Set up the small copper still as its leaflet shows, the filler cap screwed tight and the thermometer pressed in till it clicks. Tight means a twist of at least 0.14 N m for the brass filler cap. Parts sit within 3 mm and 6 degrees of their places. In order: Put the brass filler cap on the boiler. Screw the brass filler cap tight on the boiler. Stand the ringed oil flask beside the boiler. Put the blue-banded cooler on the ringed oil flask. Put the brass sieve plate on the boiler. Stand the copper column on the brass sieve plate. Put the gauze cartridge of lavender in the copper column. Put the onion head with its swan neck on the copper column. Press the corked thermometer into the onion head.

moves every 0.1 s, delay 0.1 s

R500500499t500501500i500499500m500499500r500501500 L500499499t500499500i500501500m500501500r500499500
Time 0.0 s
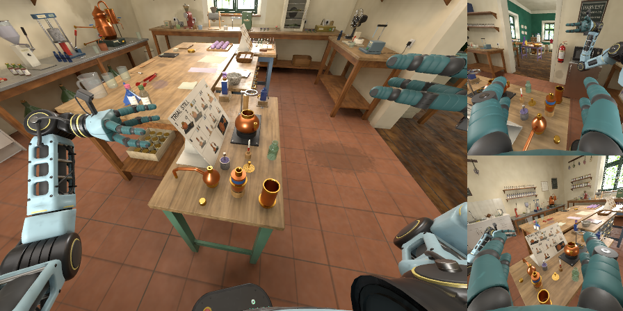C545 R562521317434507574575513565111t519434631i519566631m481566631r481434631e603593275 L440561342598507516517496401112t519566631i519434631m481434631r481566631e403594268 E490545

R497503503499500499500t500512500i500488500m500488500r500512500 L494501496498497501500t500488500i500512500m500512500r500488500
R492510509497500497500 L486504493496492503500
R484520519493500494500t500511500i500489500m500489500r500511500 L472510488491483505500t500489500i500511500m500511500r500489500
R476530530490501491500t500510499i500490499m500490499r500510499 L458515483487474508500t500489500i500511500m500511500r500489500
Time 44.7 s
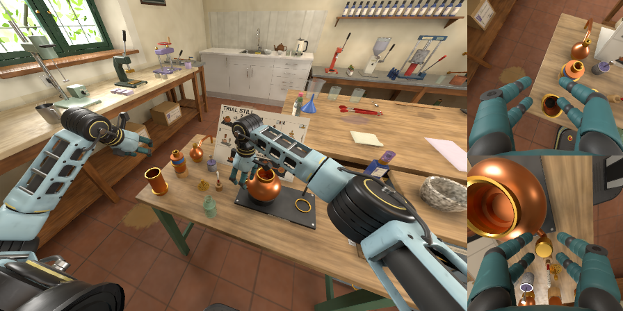C541 R507613347500600500453500412035t518474631i519526631m481526631r481474631e556563287 L411592366501582558600500499040t519528631i519472631m481472631r481528631e385586273 E516541

R493498495501425500500
R492499492500432500500
R492499490500441500500
R494499490500458500500
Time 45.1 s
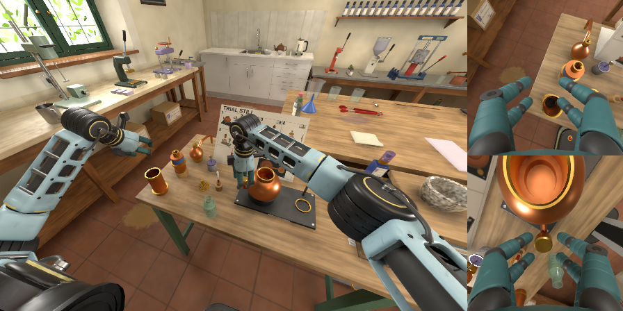C541 R505612346500600500529500404035t518474631i519526631m481526631r481474631e556561287 L411592366501582558600500499040t519528631i519472631m481472631r481528631e385586273 E516541

R497499492501475500500
hold
hold
R501499499500499500500
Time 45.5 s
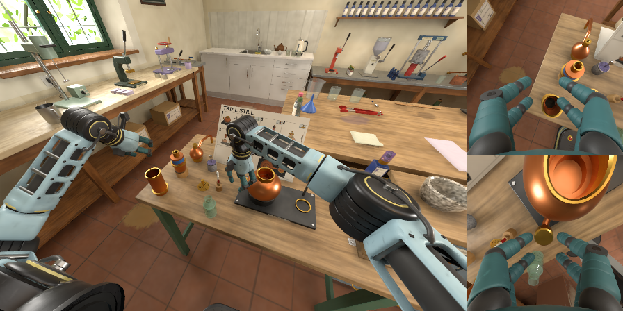C541 R504612344500600501562501421035t518474631i519526631m481526631r481474631e556561287 L411592366501582558600500499040t519528631i519472631m481472631r481528631e385586273 E516541

hold
hold
hold
Rt500502500i500499500m500499500r500501500
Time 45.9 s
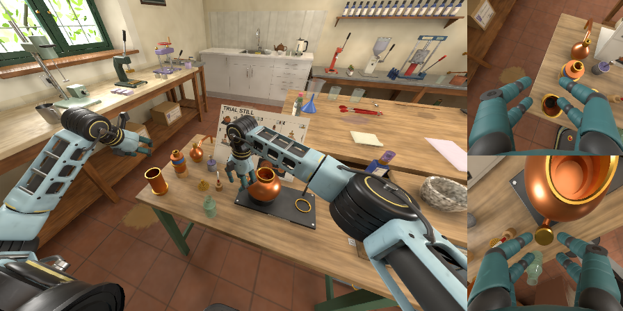C541 R504612344500600500563500422035t518474631i519526631m481526631r481474631e556561287 L411592366501582558600500499040t519528631i519472631m481472631r481528631e385586273 E516541

R501500499t500506500i500495500m500495500r500505500
R501501500
Rt500506500i500495500m500495500r500505500
Rt500501500i500495500m500495500r500505500
Ri500495500m500495500r500505500
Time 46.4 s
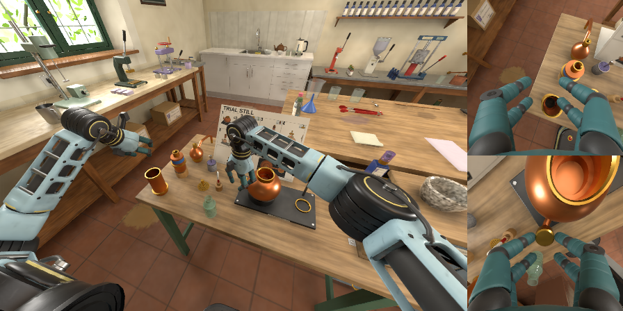C541 R504612344500600500562500422026t518479632i519521631m481521631r481479631e556561287 L411592366501582558600500499040t519528631i519472631m481472631r481528631e385586273 E516541

Ri500499500m500495500r500505500
Rm500495500r500505500
Ri500501499m500495500r500505500
Rm500495500r500505500
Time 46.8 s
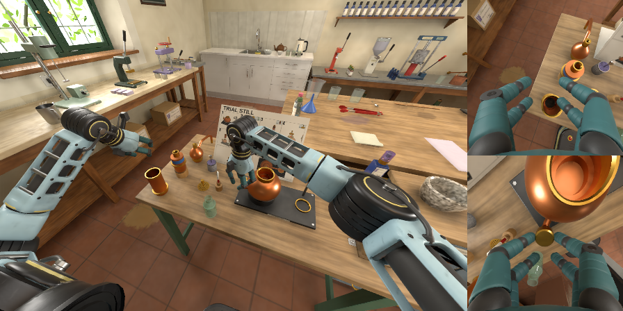C541 R504613344500600500562500422025t518479632i519521632m481516631r481484631e556561288 L411592366501582558600500499040t519528631i519472631m481472631r481528631e385586273 E516541

Rm500495500r500505500
R501499498m500495500r500505500
Rm500495500r500505500
Rm500495500r500505500
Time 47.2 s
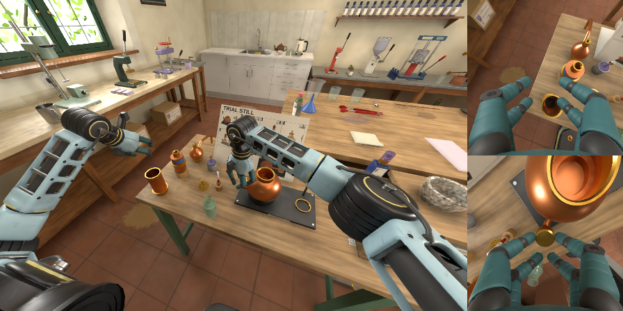C541 R504613344500600500562500422026t518479632i519521631m481511631r481490631e556561287 L411592366501582558600500499040t519528631i519472631m481472631r481528631e385586273 E516541

Rm500495500r500505500
Rt500510496i500487496m500488494r500512494
Rt500520492i500473489m500476485r500524485
Rt500526488i500464481m500467475r500533475
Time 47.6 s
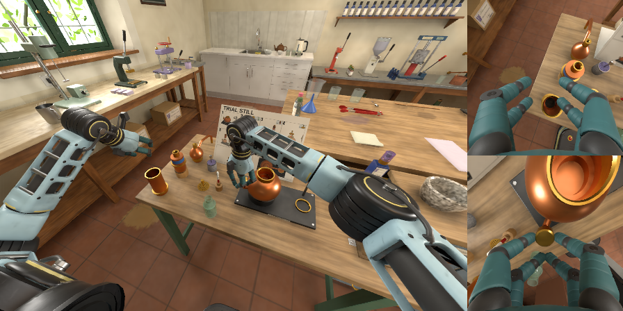C541 R504613344500600500562500422023t518480631i519520630m481506631r481494631e556561287 L411592366501582558600500499040t519528631i519472631m481472631r481528631e385586273 E516541

Rm500469476r500531476
Ri500465480m500469476r500531476
R501499498500501500500
R500499499500507500500
R500499500500516500500
R499499502500527500500
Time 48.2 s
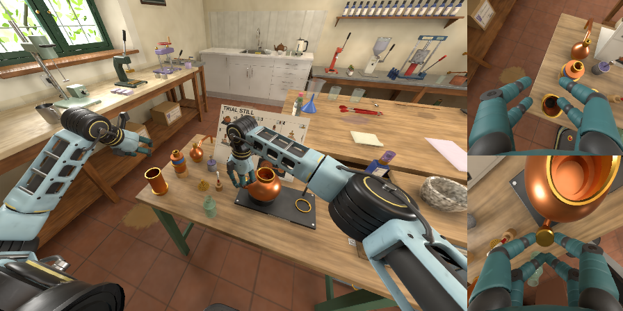C541 R504613344500600500561500421021t518481630i519518630m481505630r481495630e556561287 L411592366501582558600500499040t519528631i519472631m481472631r481528631e385586273 E516541

R498499504500536500500
R498499505500542500500
R499499505500544500500
R500499505500540500500
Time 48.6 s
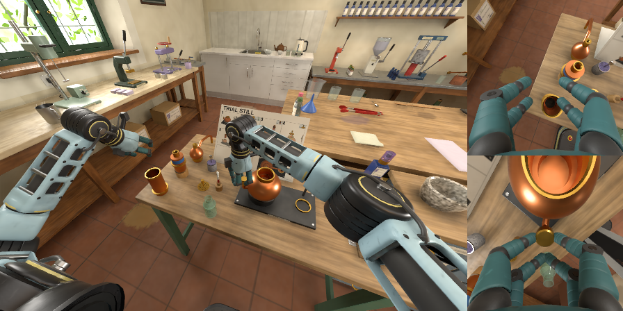C541 R503613346500600500533500406021t518482630i519519630m481505630r481495630e553561287 L411592366501582558600500499040t519528631i519472631m481472631r481528631e385586273 E516541

R501499504500533500500
R501499502501522500500
R501499500
hold
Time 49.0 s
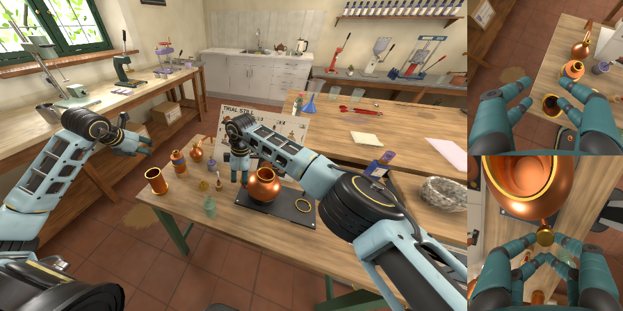C541 R503613348500600500495500400021t518482630i519519630m481505630r481495630e551561287 L411592366501582558600500499040t519528631i519472631m481472631r481528631e385586273 E516541

hold
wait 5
R501499497
hold
hold
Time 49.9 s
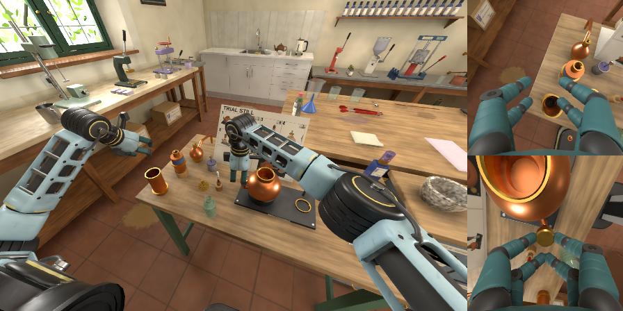C541 R503613348500600500491500400021t518482630i519518630m481505630r481495630e551561287 L411592366501582558600500499040t519528631i519472631m481472631r481528631e385586273 E516541

hold
hold
R501498499500506500500
R502498500500513500500
R502499501500518500500
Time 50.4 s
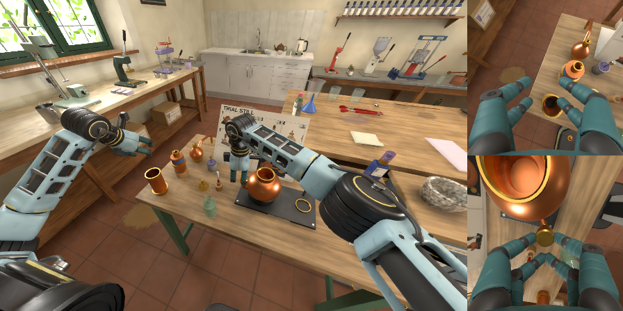C541 R503613348500600500490500400021t518481630i519518630m481505630r481495630e551561287 L411592366501582558600500499040t519528631i519472631m481472631r481528631e385586273 E516541

R502499501500521500500
R502499501500521500500
R502499501500521500500
R502498501500521500500
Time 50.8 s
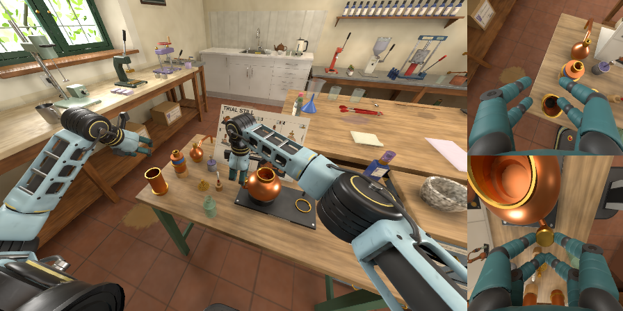C541 R503613349500600500471500404021t518482630i519518630m481505630r481495630e550560287 L411592366501582558600500499040t519528631i519472631m481472631r481528631e385586273 E516541

R503499501500522499500
R503499501500522499500
R503498500500522500500
R503498500500521500500e495503498
